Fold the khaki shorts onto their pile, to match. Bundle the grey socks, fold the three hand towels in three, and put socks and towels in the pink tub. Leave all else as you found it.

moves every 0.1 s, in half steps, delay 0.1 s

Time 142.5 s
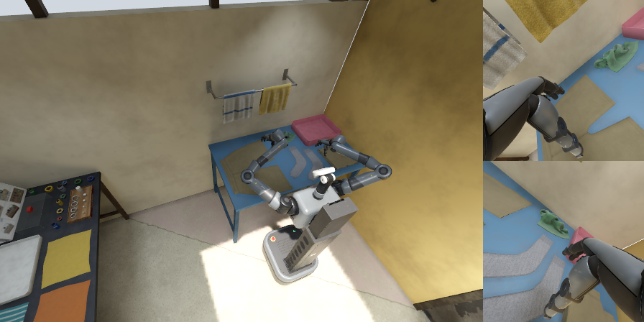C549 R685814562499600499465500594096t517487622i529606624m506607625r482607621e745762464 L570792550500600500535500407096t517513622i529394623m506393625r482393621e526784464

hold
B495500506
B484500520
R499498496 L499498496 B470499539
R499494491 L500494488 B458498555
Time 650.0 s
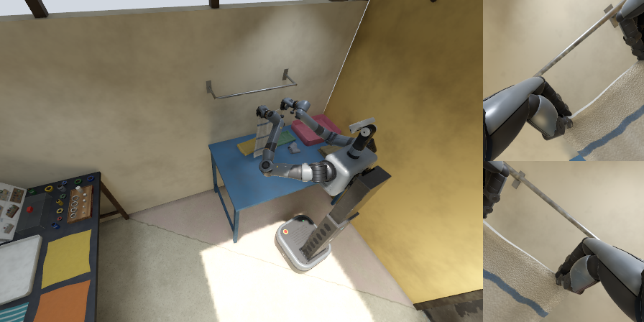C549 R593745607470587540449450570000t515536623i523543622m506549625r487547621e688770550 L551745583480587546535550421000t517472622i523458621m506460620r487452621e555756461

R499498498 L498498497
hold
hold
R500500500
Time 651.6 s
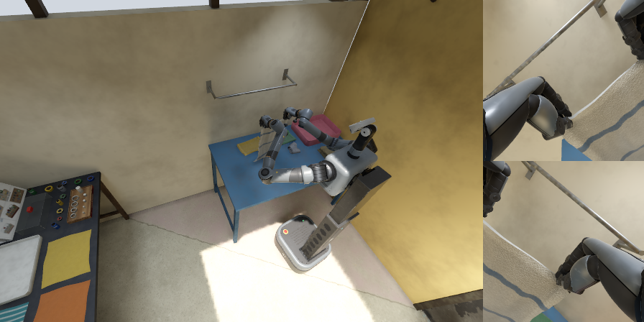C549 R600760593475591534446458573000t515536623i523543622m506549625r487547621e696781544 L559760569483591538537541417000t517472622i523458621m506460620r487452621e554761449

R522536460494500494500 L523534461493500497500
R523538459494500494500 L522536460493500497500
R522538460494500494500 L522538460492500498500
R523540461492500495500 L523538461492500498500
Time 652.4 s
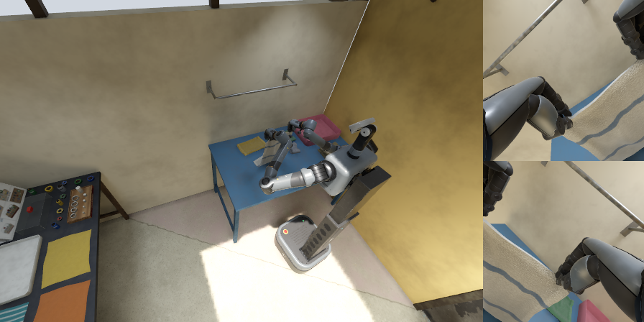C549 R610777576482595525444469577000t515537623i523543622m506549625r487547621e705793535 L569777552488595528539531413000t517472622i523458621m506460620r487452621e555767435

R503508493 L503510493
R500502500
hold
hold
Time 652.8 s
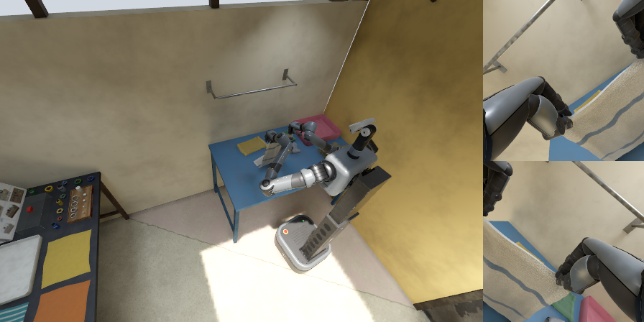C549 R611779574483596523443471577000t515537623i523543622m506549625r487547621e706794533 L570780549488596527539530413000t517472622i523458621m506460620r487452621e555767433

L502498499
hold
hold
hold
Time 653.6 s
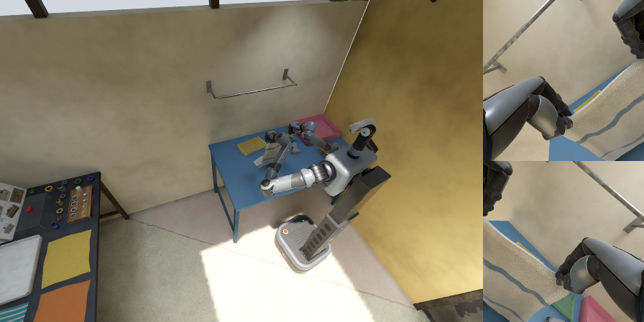C549 R611779574483596523443471577000t515537623i523543622m506549625r487547621e706794533 L570779549488596527539529413000t517472622i523458621m506460620r487452621e555767433

hold
hold
hold
hold
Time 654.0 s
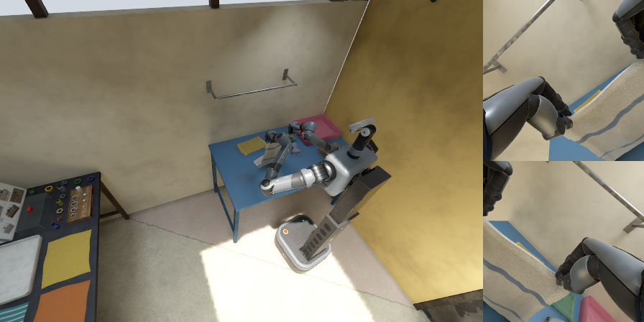C549 R611779574483596523443471577000t515537623i523543622m506549625r487547621e706794533 L570779549488596527539529413000t517472622i523458621m506460620r487452621e555767433

hold
hold
hold
hold
hold
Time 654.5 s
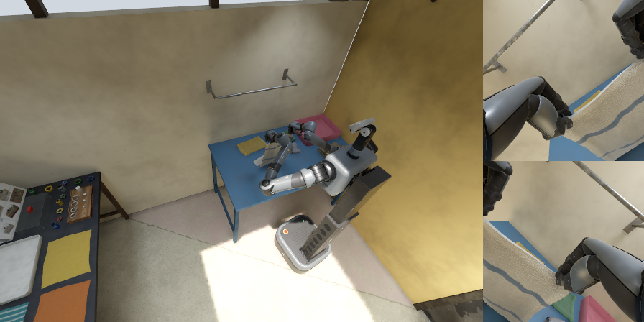C549 R612779574483596523443471577000t515537623i523543622m506549625r487547621e706794533 L570779549488596527539529413000t517472622i523458621m506460620r487452621e555767433

hold
hold
hold
R506508491 L505508492497500499500
R511520483499500498500 L510520482496500498500e500498481
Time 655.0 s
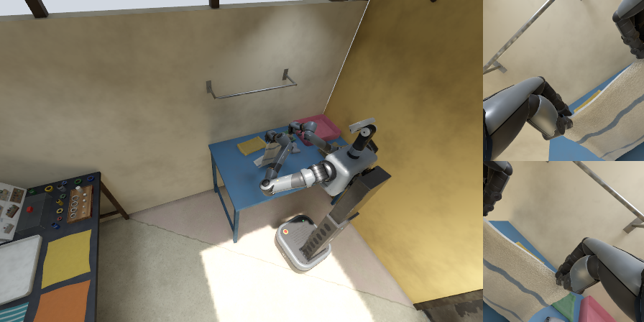C549 R612780574483596523443471577000t515537623i523543622m506549625r487547621e706794533 L570780549488596527539529413000t517472622i523458621m506460620r487452621e555767433

R517530475495500496500 L516530470496500498500
R520538465494500494500 L521538463493500497500
R523544461494500494500 L522544460493500497500
R522542464495500496500e531514478 L520544461493500497500
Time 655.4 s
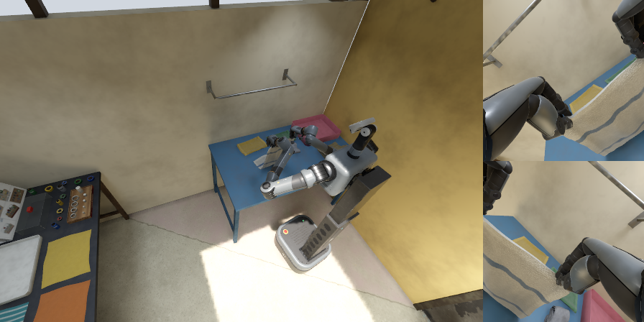C549 R616787567486597520443475578000t515537623i523543622m506549625r487547621e710797530 L574787542490597523540525412000t517472622i523458621m506460620r487452621e556768428

R521544467495500496500e532512479 L521542463492500498500
R520544465492500495500 L523544461491500497500
R522544464492500495500 L523544461492500495500
R522544464494500494500 L520544461493500497500
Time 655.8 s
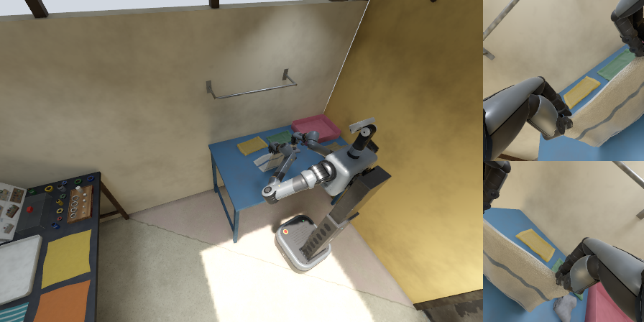C549 R620797560488598515442481579000t515537623i523543622m506549625r487547621e717800524 L579797534492598517540519411000t517472622i523458621m506460620r487452621e558770421

R522544464494500494500 L520544461493502497500
R522544464494500494500 L519544464493500497500
R522546464494500494500 L521544463492500495500
R522546464495500496500 L523544461491500497500e508498471
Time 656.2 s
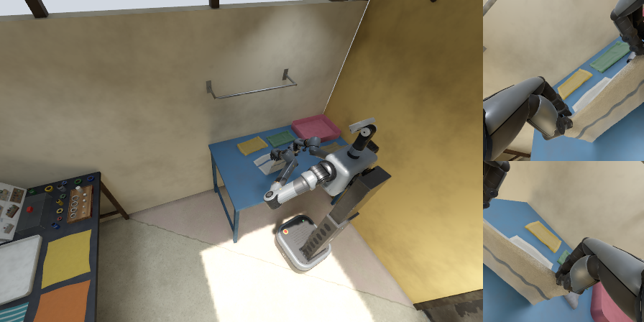C549 R625806551492599511441486580000t515537623i523543622m506549625r487547621e723802518 L583807525495599513541514410000t517472622i523458621m506460620r487452621e561771414

R524546460495500496500 L523546459492500498500
R527546456492500495500 L524546456493500497500
R527546454492500495500e536502474 L527546454493500497500
R527546454494500494500e535500477 L525544455493500497500
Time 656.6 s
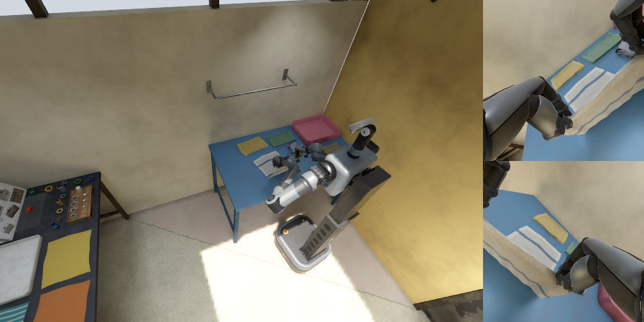C549 R631817542495600506441492580000t515537623i523543622m506549625r487547621e730804511 L589817516497600507541508409000t517472622i523458621m506460620r487452621e564771407

R525546458494500494500 L523546459492500495500
R520546465494500494500 L519546466492500495500
R515548479494500494500 L514546477492500498500
R506548491492500495500 L505546490492500498500
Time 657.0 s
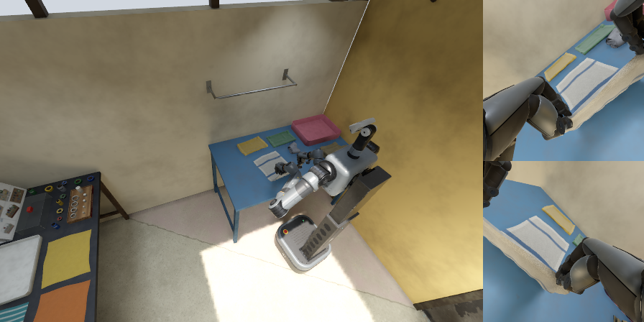C549 R636827533499600502441498581000t515537623i523543622m506549625r487547621e737804506 L594827507500600502541502409000t517472622i523458621m506460620r487452621e568772401

R493546514492500495500 L492548513491502497500
R481546534491500494500 L481546534490502495500
R475540545491500494500 L475542545491500494500
R473534551492500495500 L471534550492500495500e489516553
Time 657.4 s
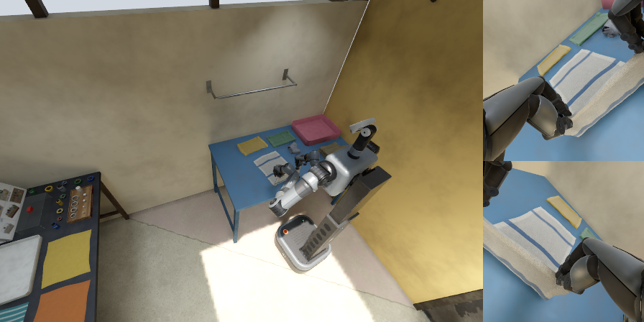C549 R634837537503600496441505580000t515537623i523543622m506549625r487547621e736804506 L592837510502600495541494409000t517472622i523458621m506460620r487452621e569777405

R472528552492500495500 L471528550493500497500
R470524553494502494500 L472524552493500497500
R470526553495502496500 L472526552491500497500
R472528552493500497500e464492536 L471530550491500497500
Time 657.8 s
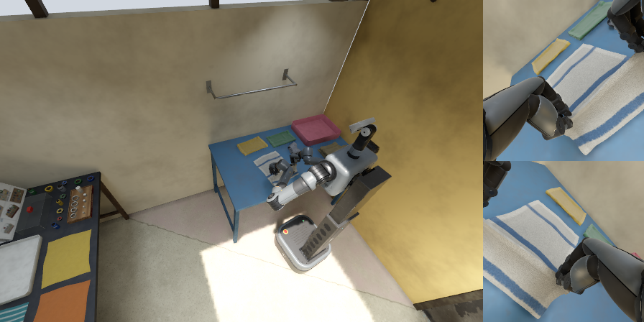C549 R627844548508599491442512580000t515537623i523543622m506549625r487547621e727804512 L586844521505599489540488409000t517472622i523458621m506460620r487452621e567781416

R474532548492500495500 L471534547492500495500
R476536547492500495500 L475538545492500495500
R476540544492500495500 L477540541491500497500
R478542540492500495500 L479542537492500498500
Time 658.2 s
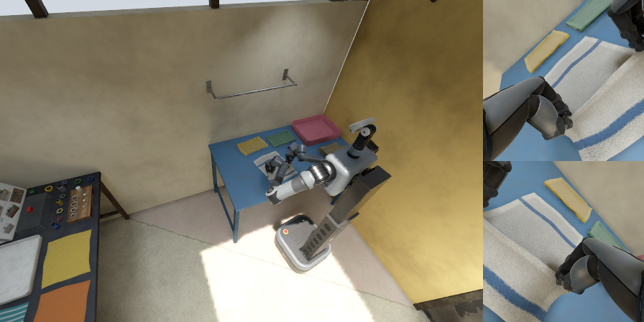C549 R622852557511598484442519579000t515537623i523543622m506549626r487547621e719803518 L580852531508598482540480411000t517472622i523458621m506460620r487452621e567784429

R482536531495500496500 L484536530493500497500
R488526522496500498500 L487526520496500498500
R495512510 L492514510
R499502503
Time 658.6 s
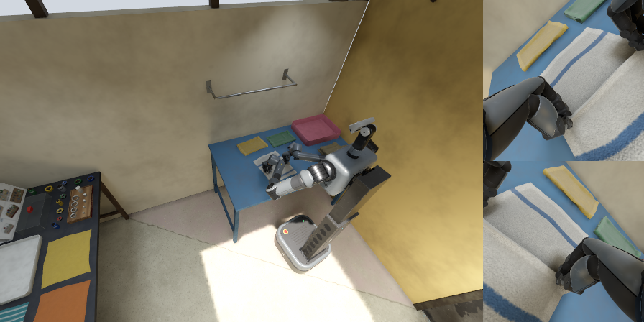C549 R619859563514597480443525578000t515537623i523543622m506549626r487547621e711801522 L577859537510597477540475412000t517472622i523458621m506460620r487452621e569786438

hold
hold
R495500508503500501500 L495500508
R493502514 L492502513503500501500
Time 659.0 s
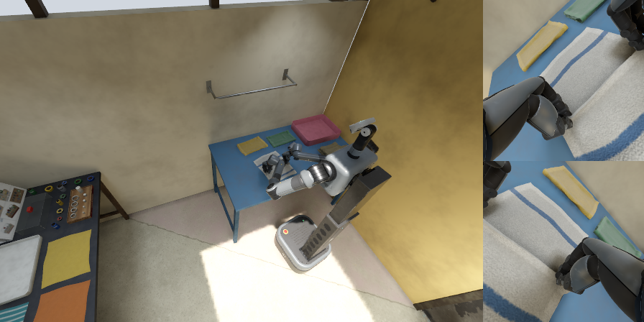C549 R618859563514597481443524578000t515537623i523543622m506549626r487547621e711801522 L577859537510597478540476411000t517472622i523458621m506460620r487452621e569786438

R493502512 L492500510
R498500504501500502500 L497500502
hold
hold
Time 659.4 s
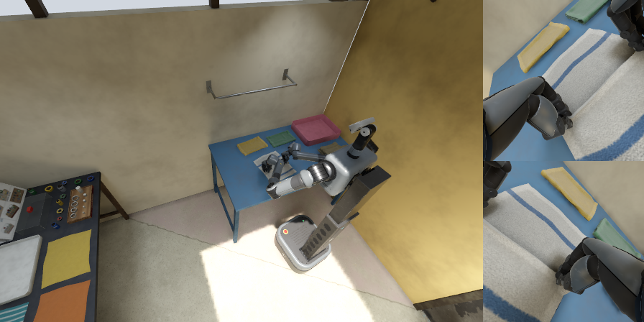C549 R617859565513597482443523579000t515537623i523543622m506549626r487547621e710800523 L575859539510597479540477411000t517472622i523458621m506460620r487452621e569786440

R499500503504500502500t507538480i499483490m500487492 L498500501504500502500t504468487i499516491m500503498
R499500506507500503500t505527488i500494497m500496496r499507501 L498500504508500505500t503476492i500505497m500494501r499494501
R499500506508500505500t502503498i501514503m500511499r499517501 L498500504508500505500t501495499i501484503m500481504r498483501
R498500504506500506500t501483501i503529503m500520500r498524500 L498500504508500505500t500509501i503472503m500472504r498475500
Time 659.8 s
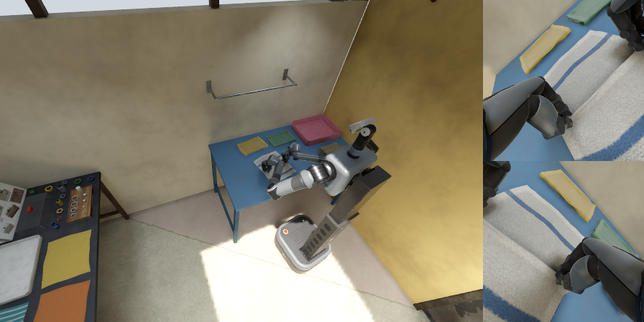C549 R617859566511598485442519579000t516538623i523545623m506551625r487551622e710800523 L575859539508598482540481410000t517470622i523456622m506457621r487449622e569786439

R498500504506500506500t500477501i503529501m500523499r498518500 L496500505509500503500t500514502i503470502m500470503
R498500504508500505500t500480501i502522499r499509499 L496500505508500502500i502478500m500481501r499489499
R498500504508500505500t500492500i501508499m500508499r499506499 L498500504507500503500i501491500r500495499
R498500504508500505500 L498498504508500505500t500501500m500498500
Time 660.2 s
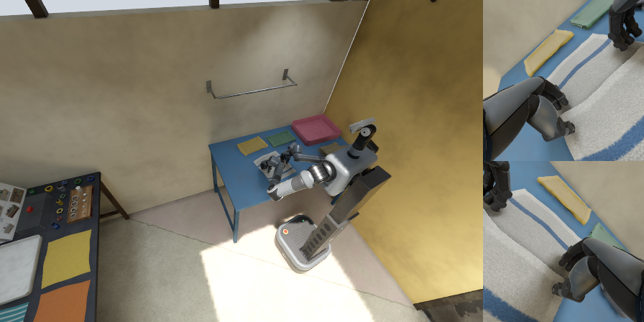C549 R616859567508599490442513580040t517518624i526575624m506575625r485571621e712801522 L574860541505599488541487410039t517481624i526425625m506425625r485427621e570787437

R496500505506500506500 L498498504509500503500
R499500506506500506500i500499500 L499500506509500503500
R499500506508500505500 L498502504507500503500
R498502504508500505500 L498500504507500503500
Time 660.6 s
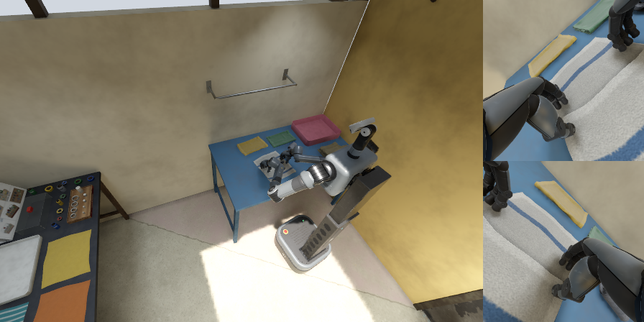C549 R616859568504600495441506581041t517518624i526575624m506576624r485575621e713801521 L574860542502600495541494409040t517481624i526425625m506425625r485425621e571788435

R498502504508500505500 L496500505508500505500e499500496
R499500506506500506500 L499500506509500503500
R497500507506500506500 L499500506509500503500
R498500504508500505500 L498500504507500503500
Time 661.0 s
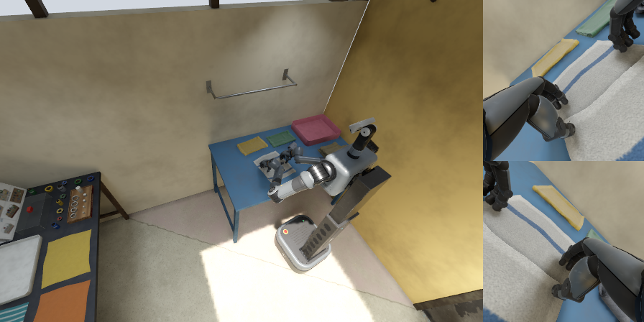C549 R615860570500600500441500581041t517518624i526575624m506576624r485575621e714802520 L573859543500600501541501409040t517481624i526425625m506425625r485425621e572789434

R498500504508500505500 L498500504507500503500
R498500504506500506500 L498500504509500503500
hold
R500500500503500501500
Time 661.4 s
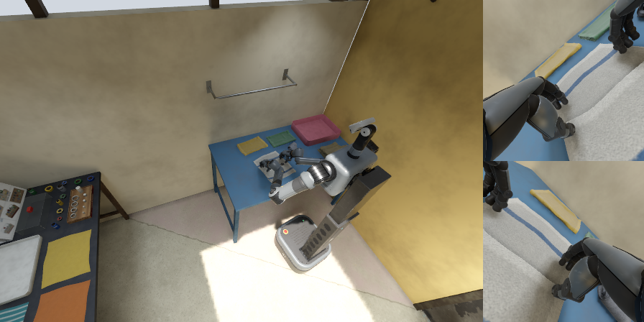C549 R614860571496600505441494581041t517518624i526575624m506576624r485575621e715802519 L572860544497600506541507409040t517481624i526425625m506425625r485425621e573790432

hold
R500500500
hold
L500500500
L498500501
L499500503
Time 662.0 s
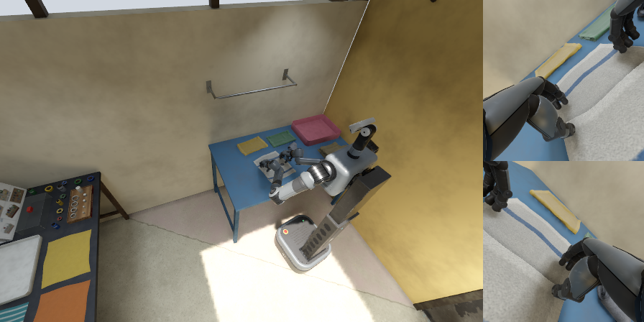C549 R614860571496600506441493581041t517518624i526575624m506576624r485575621e715802519 L572860544497600506541507409040t517481624i526425625m506425625r485425621e574790432

hold
L500500500
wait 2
R499484496t500504500i500496500m500496500r500496500 L496484493t500499500i500502500m500501500r500504500
R501466487 L494466487t500491499i500505499m500503499
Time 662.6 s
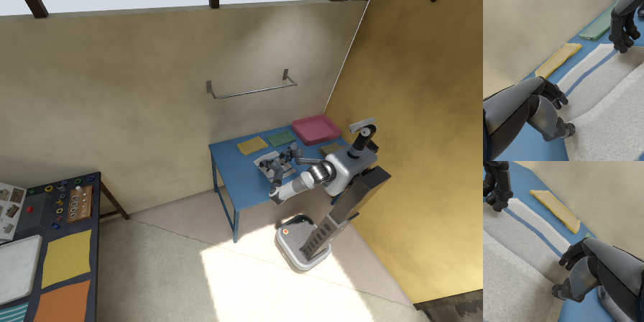C549 R614860571496600506441493581041t517518624i526575624m506576624r485575621e715802519 L572860545497600506541507409040t517481624i526425625m506425625r485425621e574790432

R504454473t500505499i500499500m500499500e518500498 L498454475t500497500i500503500m500502500r500501500
R511452462t501514497i500494499m500497499 L505450463t500495500i500503500m500502500r500501500
R521458448t500503499i500499500m500499500 L519456449t501486497i499508499m500505499
R533468440t501508499i500495500m500497500 L531468442t500499500i500501500m500501500
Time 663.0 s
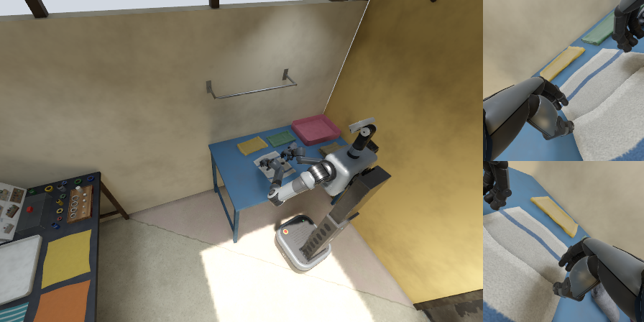C549 R615851566496600506441493581031t517525623i526571624m506572624r485571621e719803518 L572851540497600507541507409032t517477623i526428625m506427624r485427621e570787426

R538476437t500493502i500502501m500500501 L538476437t500504500m500501500e499484443
R538482434 L540482436e502482444
R537488435 L538488434e507484445
R534492439 L536492438e511484447
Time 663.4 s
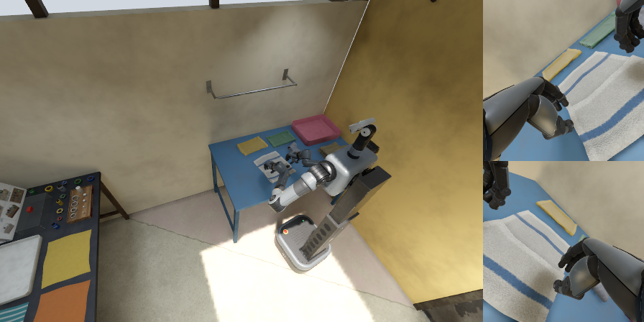C549 R623845552496600506441492581029t517525624i526570625m506571624r485571621e728805510 L580845526497600507541507409029t517476623i526430625m506429624r485428621e570783414

R528496448499498498500 L529496450
R521498463 L519498464
R510500482 L510500482
R502502496
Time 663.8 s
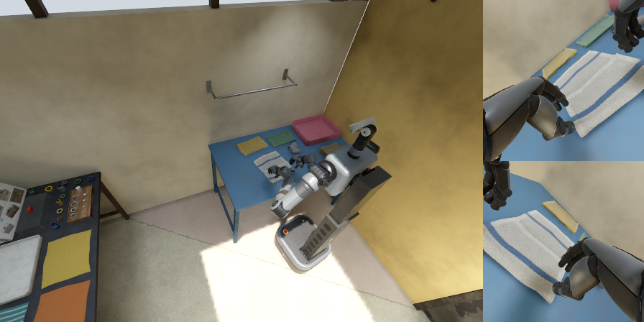C549 R630843541496600506441493580032t517522624i526571625m506571625r485571621e735804504 L586843515497600507541507409031t517477623i526430625m506429624r485428621e573780404

hold
hold
hold
hold
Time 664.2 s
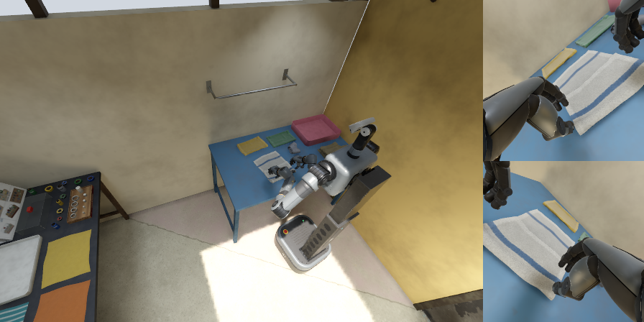C549 R630844540496600506441493580032t517522624i526571625m506571625r485571621e736804503 L586843514498600506541507409031t517477623i526430625m506429624r485428621e573780403

R500504500e502504506 L500504500
R500516500e502518506 L500518500e498518501
R500532500e501534502 L500534500e498534501
R500544500e500542500 L500544500e500542500
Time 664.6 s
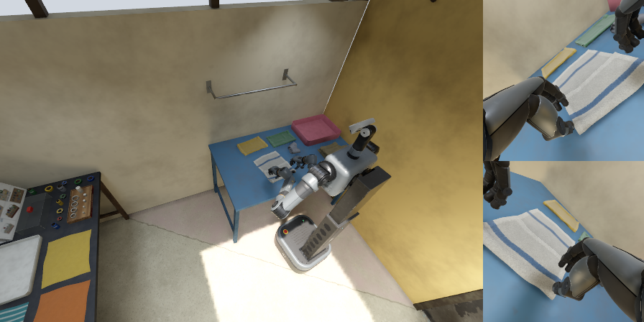C549 R630845540496600506441493580032t517522624i526571625m506571625r485571621e736806504 L587845514497600507541507409031t517477623i526430625m506429624r485428621e573782403

R500546500e500542500 L500546500e501544502
R500538500e500542500 L500538500e500540500
R500524500e500532500 L500524500e498530501
hold
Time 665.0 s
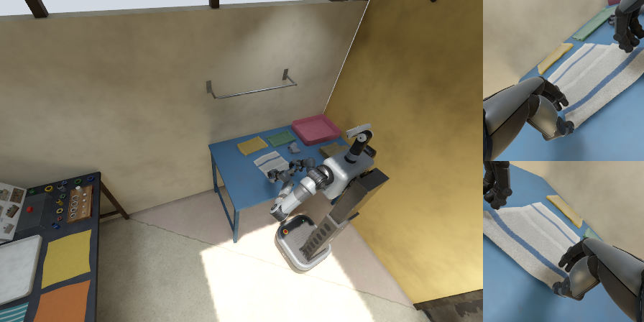C549 R630855540496600506441493580032t517522624i526571625m506571625r485571621e736815504 L587855514498600507541507409031t517477623i526430625m506429624r485428621e573791403

hold
hold
R500502500
hold
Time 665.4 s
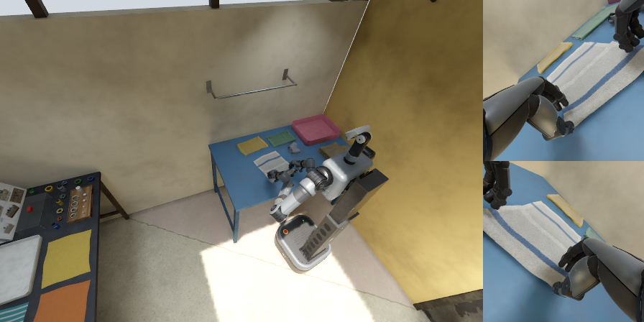C549 R630856540496600506441493580032t517522624i526571625m506571625r485571621e736817504 L586856514497600506541507409031t517477623i526430625m506429624r485428621e573792403

R500506500 L502508499
R502520499 L502522499
R503534498 L502536499
R504540499 L504540499
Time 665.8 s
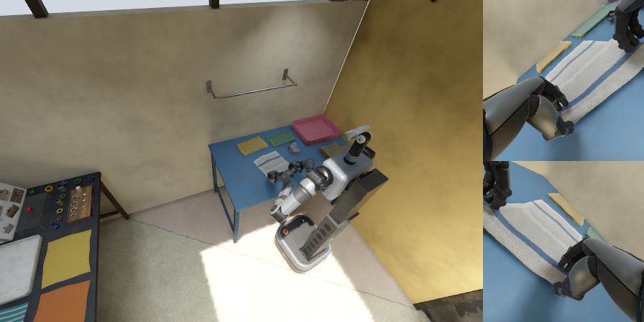C549 R630859540496600506441493580032t517522624i526571625m506571625r485571621e736817504 L587859514497600506541507409031t517477623i526429625m506429624r485428621e573793403

R502532499 L504534499498500501500
R502516499 L502518499
hold
Li500499500m500500501
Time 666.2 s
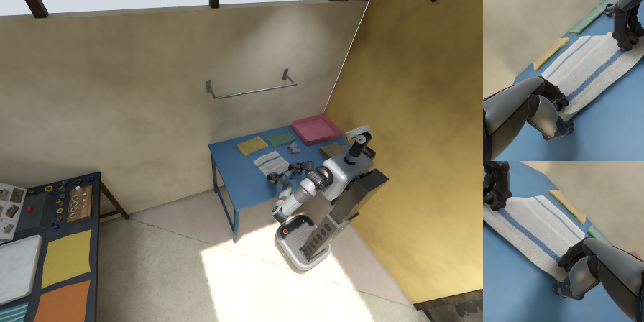C549 R630863540495600506441492580032t517522624i526571625m506571624r485571621e736817503 L587864514497600506541507409031t517477623i526429625m506429624r485428621e576796404

Lm500500501
Rt500506500i500495500m500496501r500496500 Lt500497500i500504500m500503500r500504500
Rt500507500m500495500r500495500 Lm500505500
Ri499494500m500495500 Lt500497500i500504500r500504500
Rt500506500i499494500m500494500r500495500 Lt500497500i500505500m500504500r500504500
